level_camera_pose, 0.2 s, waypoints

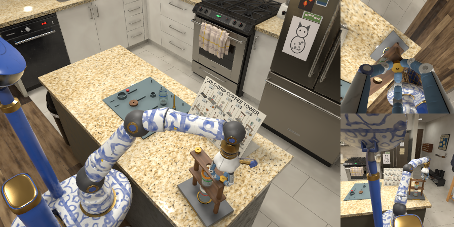R 196 876 583, -1 100 0, -68 0 -73, 21, tips 0 -19 146, 19 6 146, -14 10 145. Base. Camera 1163, 0 68 73, 100 0 0
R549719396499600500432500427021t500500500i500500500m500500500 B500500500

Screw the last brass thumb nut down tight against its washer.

R549719396499600500425500434006t500515493i477491488m515484489
